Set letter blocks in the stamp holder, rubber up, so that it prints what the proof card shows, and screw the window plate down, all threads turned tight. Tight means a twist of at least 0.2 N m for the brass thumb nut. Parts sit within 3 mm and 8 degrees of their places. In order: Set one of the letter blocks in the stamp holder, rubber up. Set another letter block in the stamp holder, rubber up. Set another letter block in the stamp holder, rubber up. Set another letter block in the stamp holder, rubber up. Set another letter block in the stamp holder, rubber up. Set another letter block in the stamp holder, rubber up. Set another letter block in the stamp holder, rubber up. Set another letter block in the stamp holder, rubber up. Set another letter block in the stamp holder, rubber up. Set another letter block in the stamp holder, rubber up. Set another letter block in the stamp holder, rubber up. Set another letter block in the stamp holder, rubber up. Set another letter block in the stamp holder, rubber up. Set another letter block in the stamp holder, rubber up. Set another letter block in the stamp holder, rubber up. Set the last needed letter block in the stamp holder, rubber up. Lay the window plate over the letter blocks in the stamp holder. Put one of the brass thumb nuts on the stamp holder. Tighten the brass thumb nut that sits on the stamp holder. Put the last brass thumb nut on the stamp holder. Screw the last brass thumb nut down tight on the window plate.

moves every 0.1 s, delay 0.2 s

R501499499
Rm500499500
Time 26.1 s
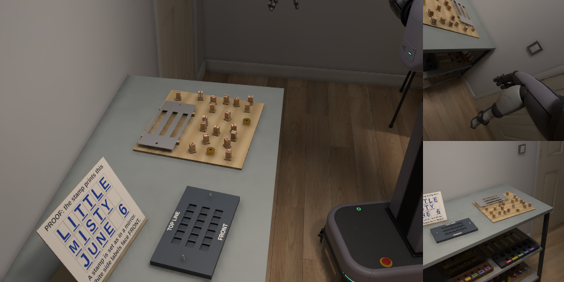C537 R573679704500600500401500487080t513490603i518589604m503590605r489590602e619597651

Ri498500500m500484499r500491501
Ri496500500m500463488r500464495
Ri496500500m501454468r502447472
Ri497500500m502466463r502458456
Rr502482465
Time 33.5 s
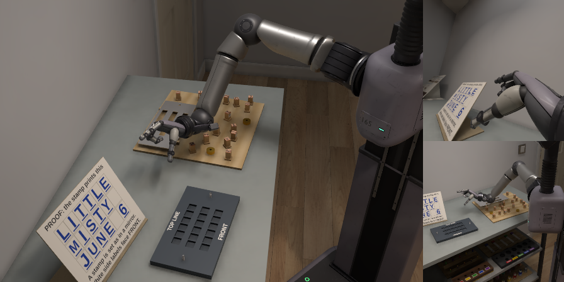C537 R465695510460528413434425506060t513489603i513589604m505537563r491534555e534650586

R499523514516509479500e528525531
R518525498515498473500e525520526
R533521488512488473500e523514521
R544512484509480475500e522511519
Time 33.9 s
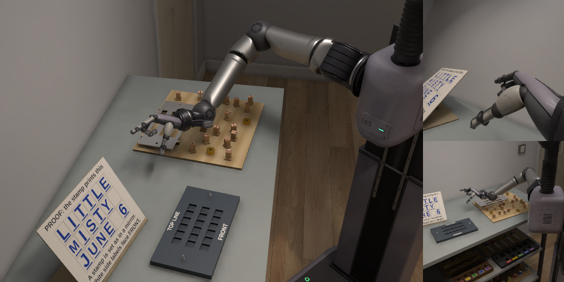C537 R461700518453547426425434506060t513489603i513589604m505537563r491534555e541658596

R550502487506476479500
R551492495504474485500
R547485510504475490500e531508520
R538486532507480494500e537503522
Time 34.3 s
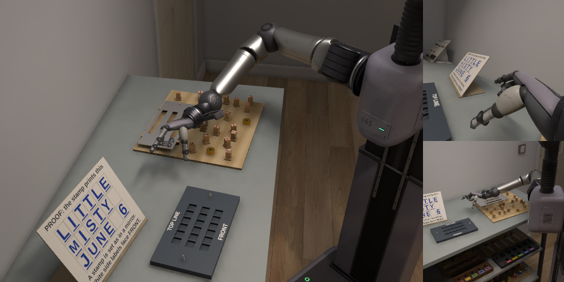C537 R478705514487565425411460480060t513489603i513589604m505537563r491534555e549663603

R524493559512488496500
R510501584518498497500
R500507603524508497500
R496508615528515496500e544484515
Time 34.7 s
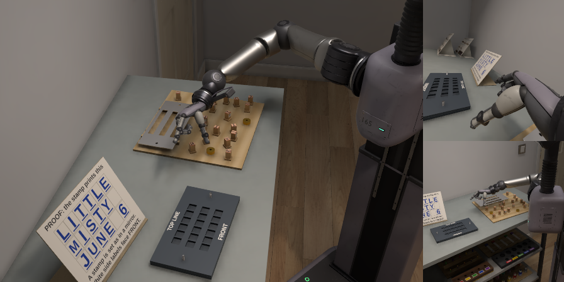C537 R490702532508574434414471457060t513489603i513589604m505537563r491534555e566664613

R497504618530519496500e540482511
R501497615530522496500e536481508
R506491607528522496500
R509485596525521496500e526477502
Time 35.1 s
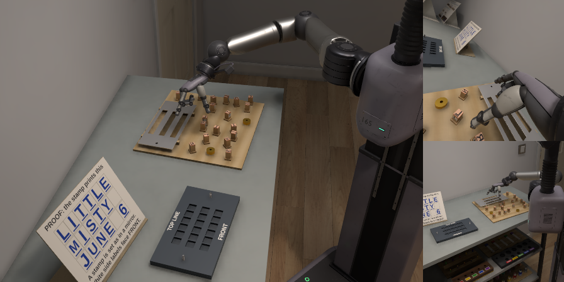C537 R490704574501592462406488469060t513489603i513589604m505537563r491534555e582657617

R511481584522520497500e523481501
R512480570519517498500e518485500
R511481555515514498500e514484499
R510485540511511499500e509489499
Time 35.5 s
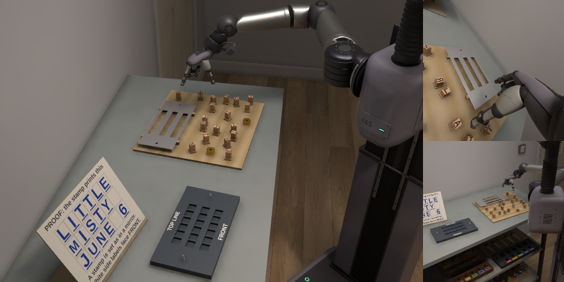C537 R493699603499599486401498488060t513489603i513589604m505537563r491534555e589651618

R506489525508507499500
R503494512
R501497504502502500500
hold
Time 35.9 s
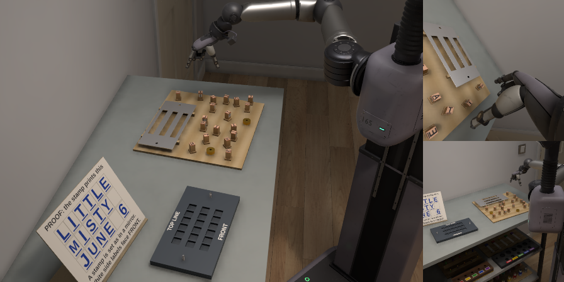C537 R496694618500600499400500500060t513489603i513589604m505537563r491534555e594647617

hold
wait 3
R500499497
hold
hold
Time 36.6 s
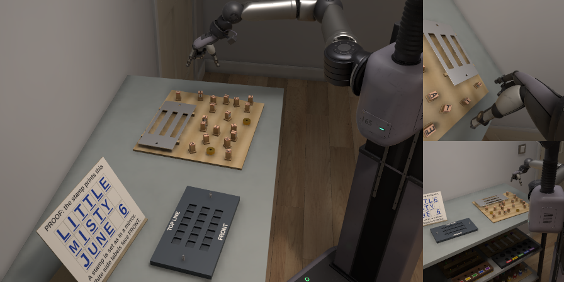C537 R496694619500600500400500502060t513489603i513589604m505537563r491534555e594646617

hold
R497509499500499500500t500502500i500499500
R494520500t500510501i500491501
R491530501500499500500t500514501i500485501
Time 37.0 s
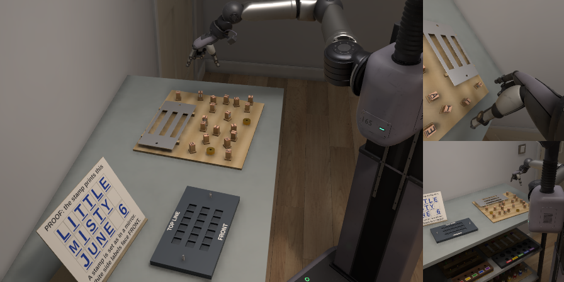C537 R496694618500600500400500502060t513490603i513589604m505537563r491534555e594647617

R490534502t500515501i500485501
R493530501501499500500t500513500i500487500
R496523500t500512500i500487500
R499513499t500511500i500489500
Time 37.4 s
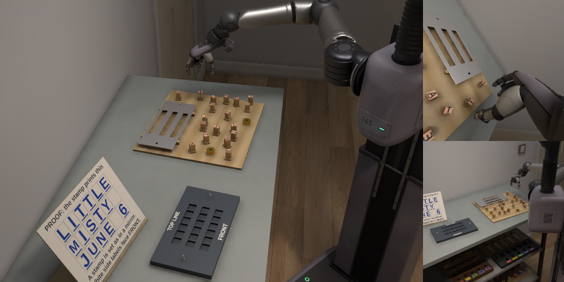C537 R494703619500600500400500500040t513503605i513574605m505537563r491534555e591649618

R500506499500500500500t500509500i500495500
Rt500498500
Rt500503499i500493499m500500499r500500499
Rt500501500i500499500m500500499r500501500
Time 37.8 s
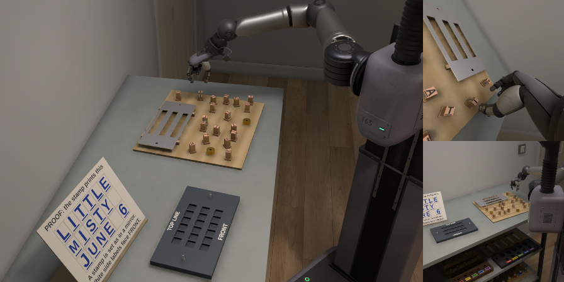C537 R493710619500600500400500500020t513517605i513561605m505537563r491534555e589650618

Rt500507499i500495499r500500499
Rt500502500i500502500m500500501r500500501
hold
hold
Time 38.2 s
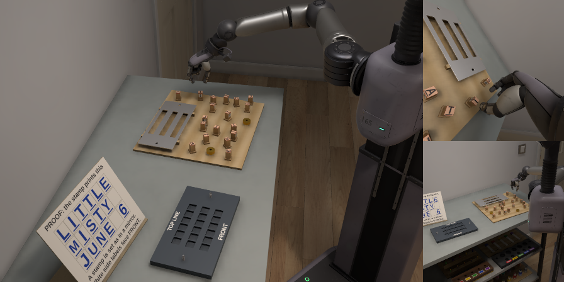C537 R493710619500600500400500500016t513519604i513558605m505536562r491534555e589650618

hold
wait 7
R502501498
R504504497
R504511497
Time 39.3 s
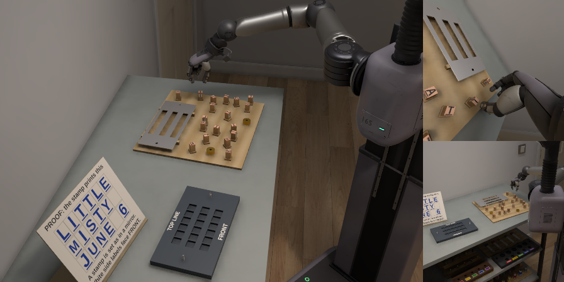C537 R493710619500600500400500500016t513520604i513560605m505536563r491534556e589650618

R504517497
R502522498
R501523498e497509500
R500519499
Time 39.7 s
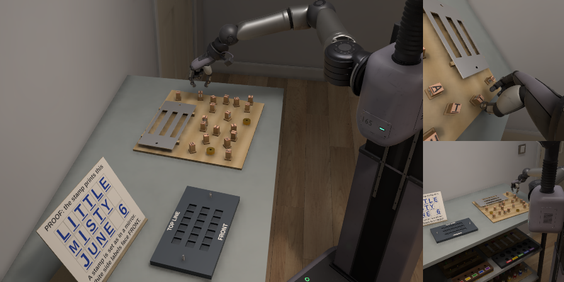C537 R494716619500600500400500500016t513520604i513560605m505536563r491534556e589651618

R500513499
R500506499
hold
hold
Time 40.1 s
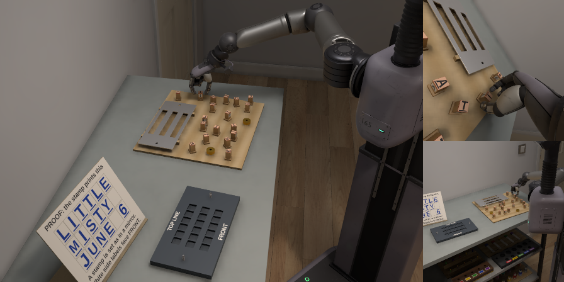C537 R494721619500600500400500500016t513520604i513560605m505536563r491534556e588653618

hold
Rt500503500i500498500
Rt500504500i500497500
Rt500504500i500497500
Rt500504500i500497500
Rt500503500i500497500
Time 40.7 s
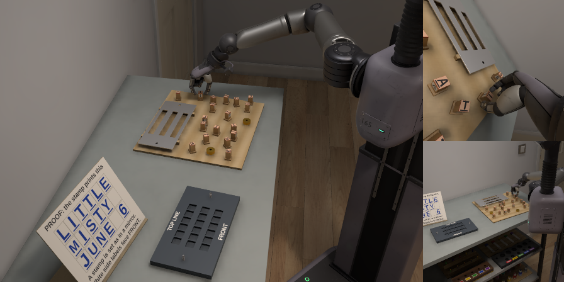C537 R494721619500600500400500500013t513522604i513558605m505536563r491534556e588653618

Rt500503500i500497500
Rt500503500i500497500
Rt500503500i500496500
Rt500503500
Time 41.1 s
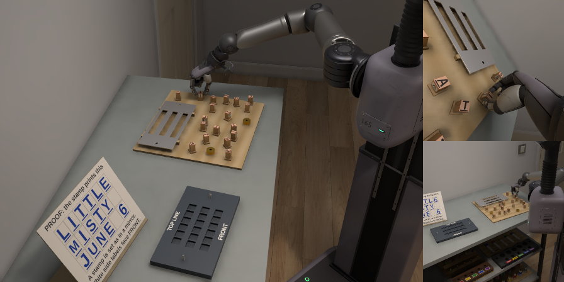C537 R494721619500600500400500500006t513526604i513555605m505536563r491534556e588653618

Rt499500500i499500500
Rt500505498i500495498m500500499r500500499
Rt501510497i502490497m500500497r500500497
R500497499t501513496i502487496
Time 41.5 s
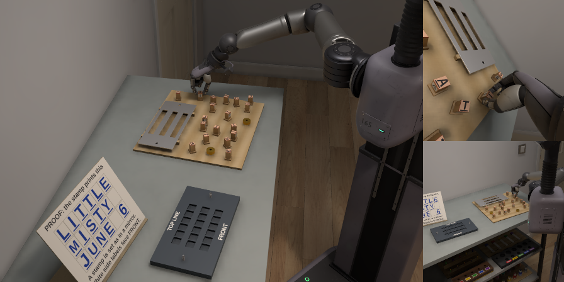C537 R494721619500600500400500500005t513527605i513553605m505536563r491534556e588653618

R500486498i502488496m500500497r500500497
R500474495500499500500t501513496m500500497
R500468478500494500500i502488496r500500498
R499470457500489500500m500500497r500500498
